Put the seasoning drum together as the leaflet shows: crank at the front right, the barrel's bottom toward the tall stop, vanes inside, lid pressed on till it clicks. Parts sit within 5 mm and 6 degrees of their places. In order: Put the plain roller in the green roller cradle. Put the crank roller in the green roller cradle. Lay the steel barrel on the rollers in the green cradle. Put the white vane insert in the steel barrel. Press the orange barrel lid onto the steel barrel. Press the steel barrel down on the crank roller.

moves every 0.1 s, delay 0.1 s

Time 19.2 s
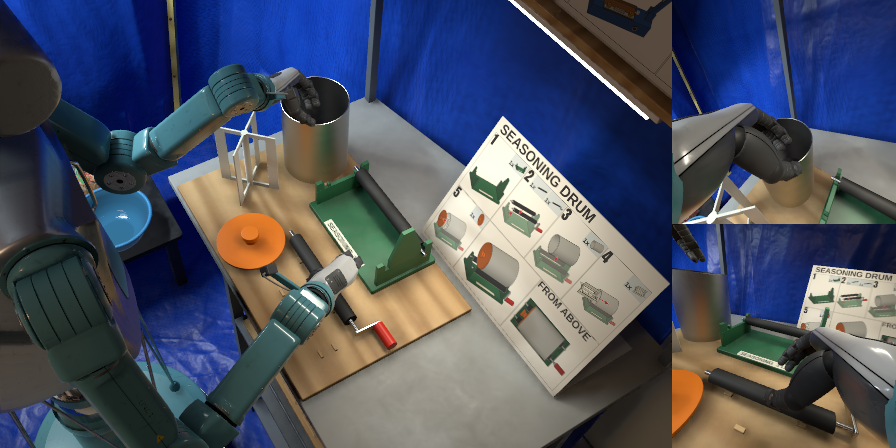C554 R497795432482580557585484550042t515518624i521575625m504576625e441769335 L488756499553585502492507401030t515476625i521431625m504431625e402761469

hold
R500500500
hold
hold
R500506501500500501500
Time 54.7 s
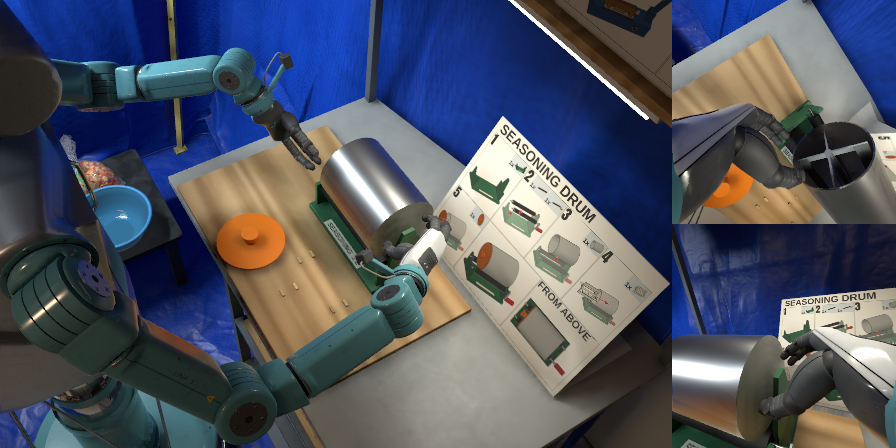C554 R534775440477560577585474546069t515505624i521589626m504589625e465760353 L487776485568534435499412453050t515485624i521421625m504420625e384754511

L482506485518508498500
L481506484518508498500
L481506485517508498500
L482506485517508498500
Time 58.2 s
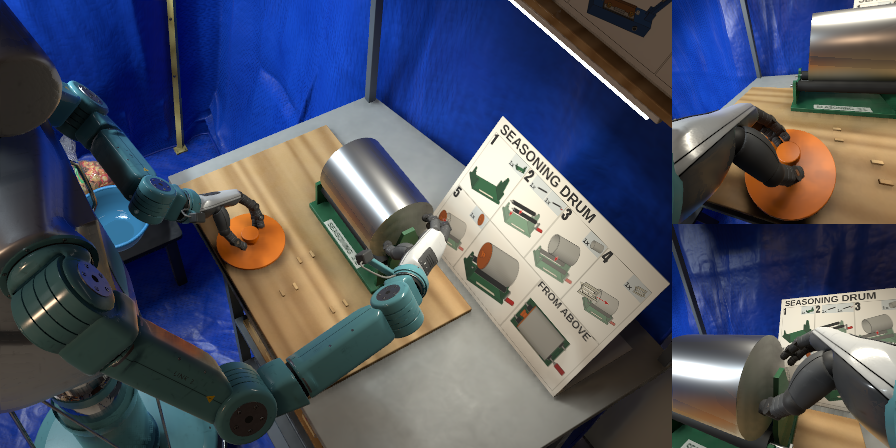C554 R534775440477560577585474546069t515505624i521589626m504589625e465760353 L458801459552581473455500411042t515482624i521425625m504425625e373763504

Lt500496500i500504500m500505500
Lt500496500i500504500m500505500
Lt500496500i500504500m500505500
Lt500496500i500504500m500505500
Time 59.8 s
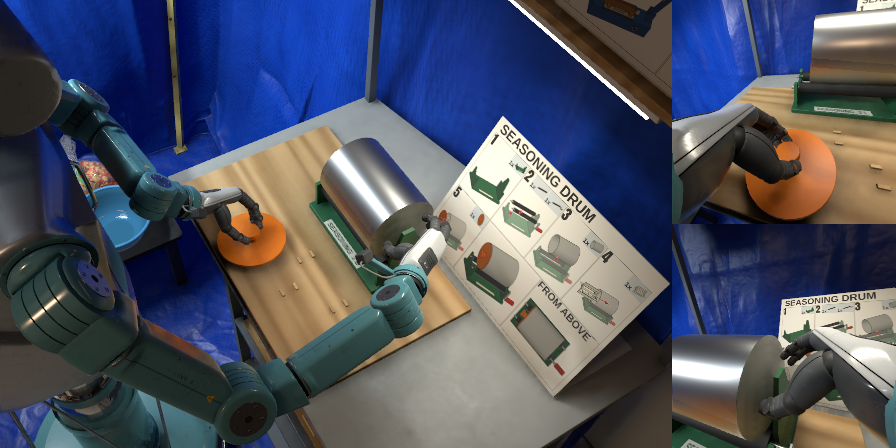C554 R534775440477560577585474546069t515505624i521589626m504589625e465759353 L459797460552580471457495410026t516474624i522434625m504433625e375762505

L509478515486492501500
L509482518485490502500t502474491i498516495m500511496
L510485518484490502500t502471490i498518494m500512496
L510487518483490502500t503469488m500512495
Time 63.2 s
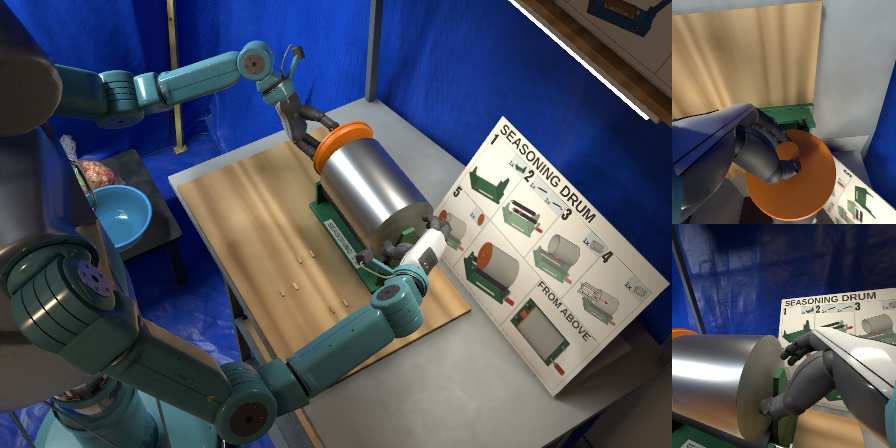C554 R534775441477560577585474546069t515505624i521589626m504589625e465760353 L501774494590516459524404514025t515474624i520434625m504433625e395754502

R499500501 L506507492t501470489
L506507491501502500500
L506505490
R499500501 L505502490500501500500
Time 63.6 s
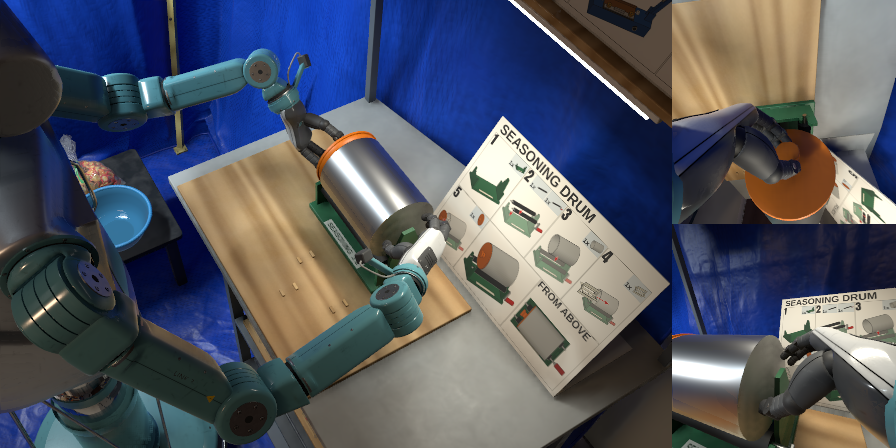C554 R533775441477560577585474546069t515505624i521589626m504589625e465760353 L504777490588516456524404513025t514474624i520434625m503433625e398754499

R499500502 L505500492
R498500503 L504500493i500519493
R498500504 L504500493
R496500506 L504499492
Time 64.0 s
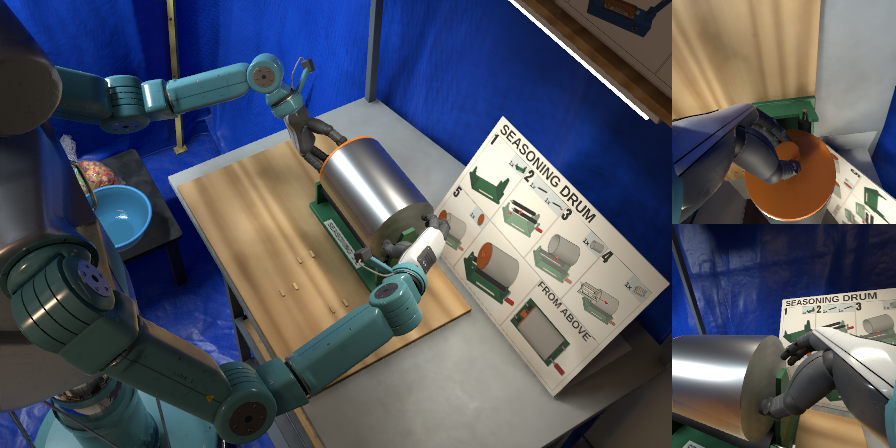C554 R533775441477560577585474545069t514504624i520589625m504589625e465760353 L505777489588517456524404513025t515474624i521434625m504433625e399753498

R495501507 L505499491
R495501508501499500500i502501500 L506499490
R495501508t503500501
R495502508t504500501i503501500 L505499490t503470489
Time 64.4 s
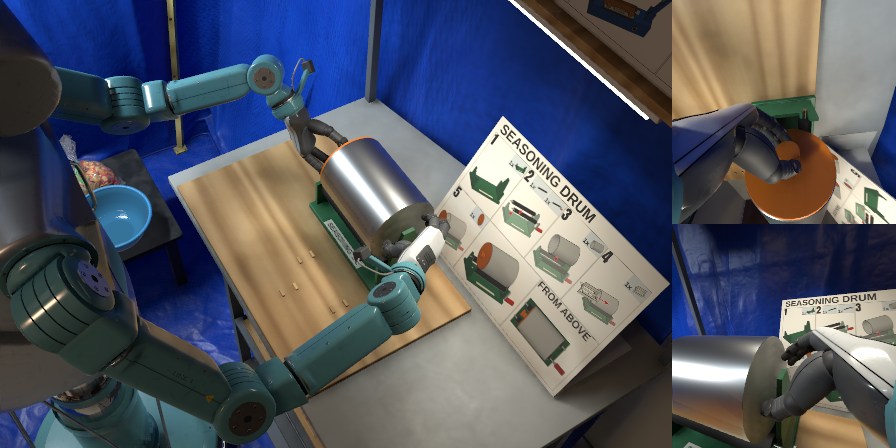C554 R533774441478560577586474545070t512504624i519589625m504589625e465760353 L505777488588517457524404513025t516474624i522434625m504433625e399753498

Rt505500501
Rt506500500i504502500
Rt507500500
hold
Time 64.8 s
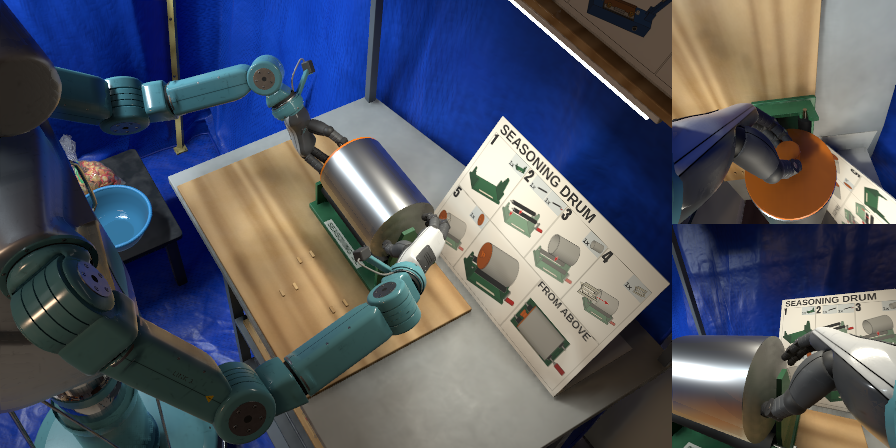C554 R533775441478560577586474545070t512504624i519589625m504589625e465760353 L505777488589517457524404512025t517474624i522434625m504433625e399754498

Rt508498500i505504500m500503500 L505499491
R496501506t508496500i506506500m500504500 L504499493
R498501503t509495500i506507500 L503499495
R499500500t508494500i505507500 L501499498
R501499498 L499499501
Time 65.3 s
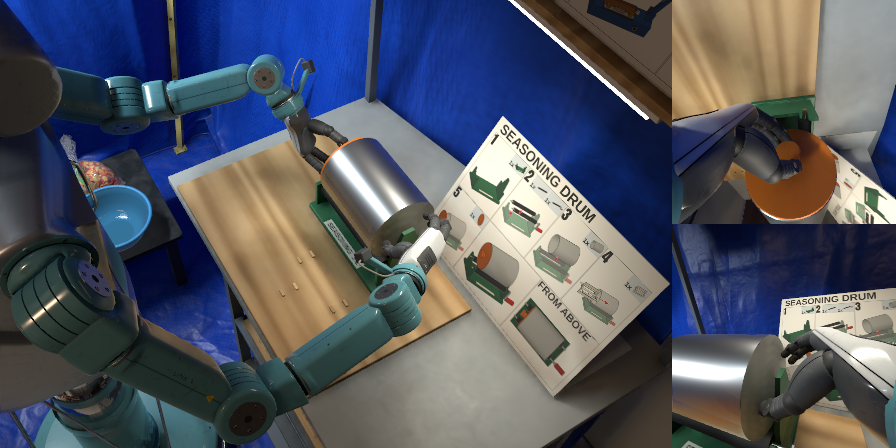C554 R534775441477560577585474545078t517501624i523595625m504593625e465760353 L505777488588517456524404513025t517474624i522434625m504433625e399754498

R502500497t505496500 L499499502
R502500497i499499500 L499499503
R501500497t497501500i496497500
Rt495503500
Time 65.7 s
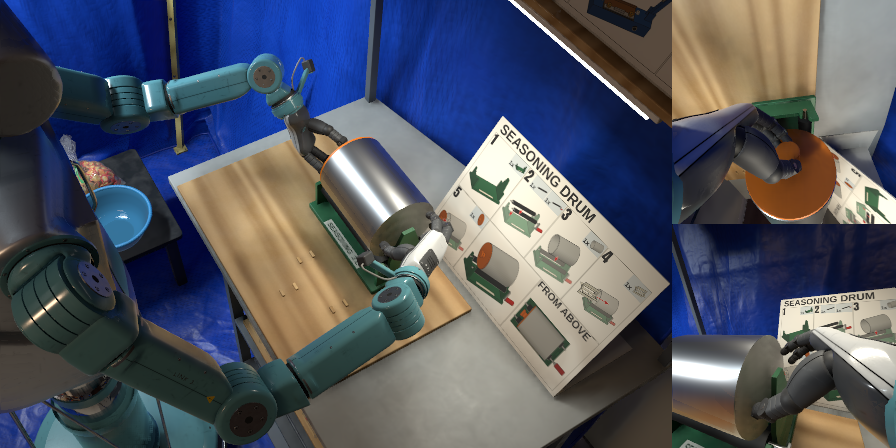C554 R534775440477560577585474546082t521497624i524596625m504593625e465760352 L505777489588516456524404513025t516474624i521434625m504433625e399753498

Rt495503500
Ri499499500
hold
Rt499500500
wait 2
L499500501501500498500
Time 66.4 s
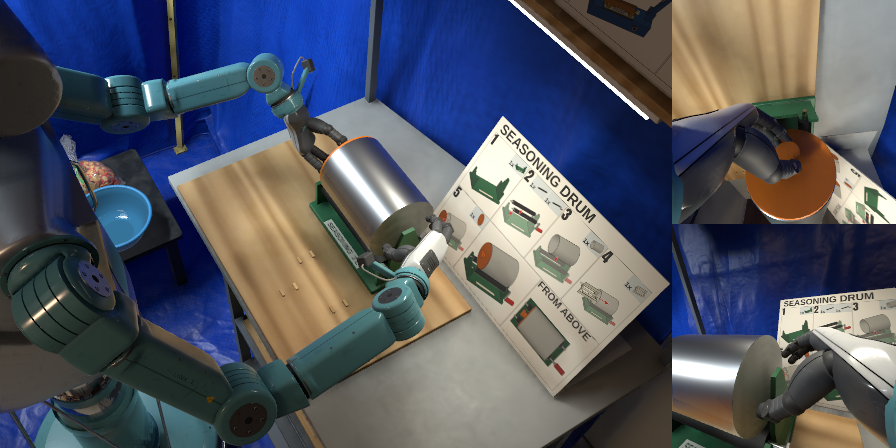C554 R534775440477560577585474546078t515500624i521594625m504593625e465760352 L505777489588516456524404513025t516474624i521434625m504433625e399753498

L499500501502500496500
L499500500502500497500
hold
hold
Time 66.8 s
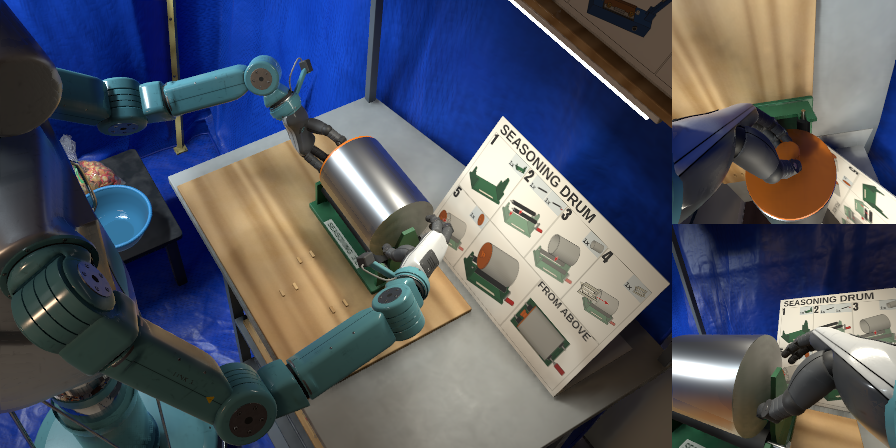C554 R534775440477560577585474546078t515500624i521594625m504593625e465760352 L505777489589514456521403511025t516474624i521434625m504433625e397755498

hold
hold
L500499501498500503500
L500499501496500506500
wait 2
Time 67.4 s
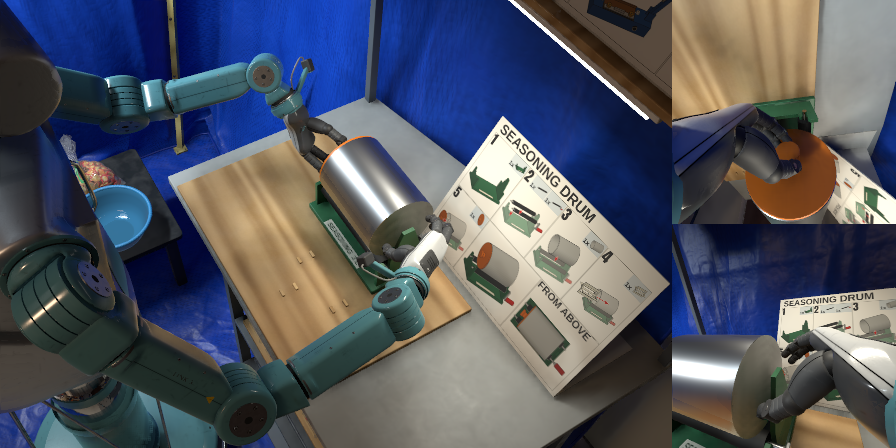C554 R534775440477560577585474546078t515500624i521594625m504593625e465760352 L505777489588517455526404514025t516474624i521434625m504433625e399753498

L499499500500500501500
hold
hold
hold
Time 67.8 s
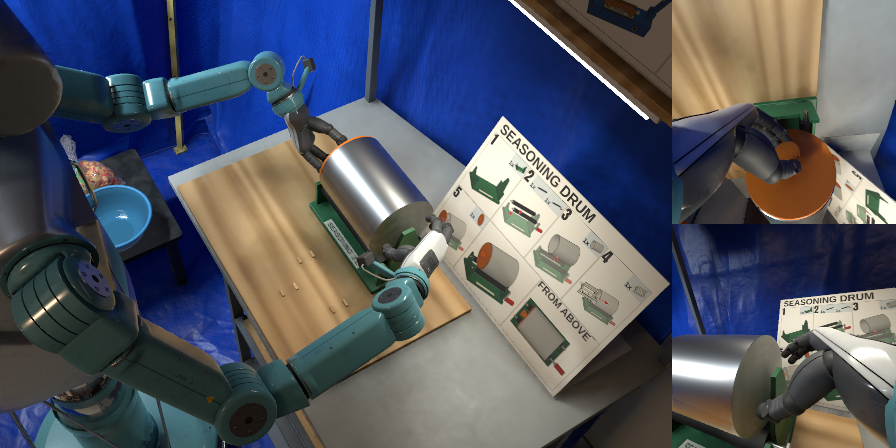C554 R534775440477560577585474546078t515500624i521594625m504593625e465760352 L505777489588518456527405514025t516473624i521434625m504433625e399753499

L500500499
L501500498499500501500
hold
R500500500 L501499498t504470489
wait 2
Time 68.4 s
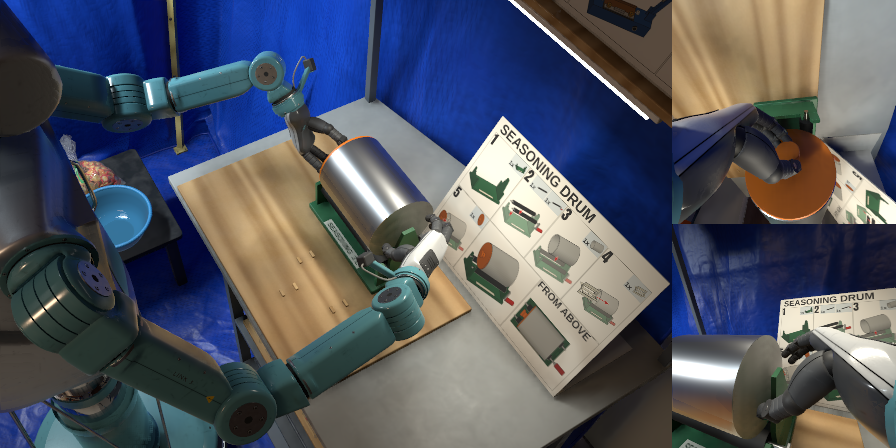C554 R534775440477560577585474546078t515500624i521594625m504593625e465760352 L505777489588518455527405515025t516474624i522434625m504433625e400752498

hold
L501500498499500501500
L502499497499500502500
L502499497499500502500
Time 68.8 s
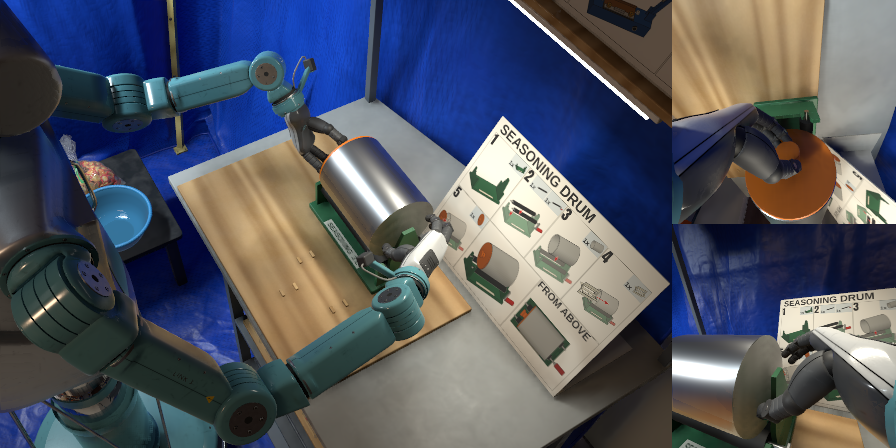C554 R534775440477560577585474546078t515500624i521594625m504593625e465760352 L505777489587519455528405515025t516474624i522434625m504433625e400752498

hold
hold
hold
hold
L500500500499500501500
